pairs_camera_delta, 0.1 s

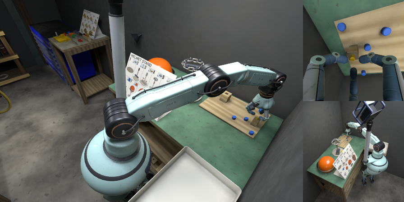R 599 82 882, 17 75 64, 2 -66 76, 30, tips 0 -23 133, 20 12 133, -20 12 133. Base. Camera 738, -1 -75 -66

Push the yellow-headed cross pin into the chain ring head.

position x=+1 y=+3 z=+2 grip=-3 thumb thumb_x=+0 thumb_y=+1 thumb_z=+0 index index_x=-2 index_y=-2 index_z=-1 middle middle_x=+2 middle_y=-2 middle_z=-1 | base forward=+0 left=+0 turn_left=+0.0
